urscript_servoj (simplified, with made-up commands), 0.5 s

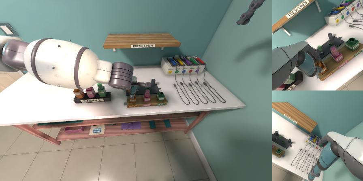R joints 46 108 14 115 102 -77 29, 556 -463 464, 0 0 -100, 100 0 0, 119, tips 21 -14 152, 30 130 154, 6 130 155. L joints 132 33 -109 129 51 -74 97, 612 -21 101, 2 -1 -100, -99 15 -2, 18, tips 22 -39 153, 34 -77 154, 8 -76 154. Torso joints 404. Base. Head -5 45. Camera 227 -7 517, 70 -7 -71, -10 -100 0
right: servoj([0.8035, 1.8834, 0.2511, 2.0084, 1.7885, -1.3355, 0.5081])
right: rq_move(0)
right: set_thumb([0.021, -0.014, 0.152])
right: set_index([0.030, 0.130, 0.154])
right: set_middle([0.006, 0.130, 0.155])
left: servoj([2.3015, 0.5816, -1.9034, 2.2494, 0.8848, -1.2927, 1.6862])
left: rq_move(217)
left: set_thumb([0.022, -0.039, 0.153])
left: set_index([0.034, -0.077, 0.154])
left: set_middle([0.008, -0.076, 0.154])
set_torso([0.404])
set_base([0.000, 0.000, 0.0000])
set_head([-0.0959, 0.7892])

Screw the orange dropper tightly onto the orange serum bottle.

right: servoj([0.7992, 1.8866, 0.2524, 2.0064, 1.7891, -1.3340, 0.5066])
left: servoj([2.3794, 0.7056, -2.0150, 2.1490, 1.2027, -0.6650, 0.7217])
left: rq_move(249)
left: set_thumb([0.022, -0.048, 0.151])
left: set_index([0.033, -0.073, 0.153])
left: set_middle([0.008, -0.072, 0.152])
set_base([0.000, 0.000, -0.0001])
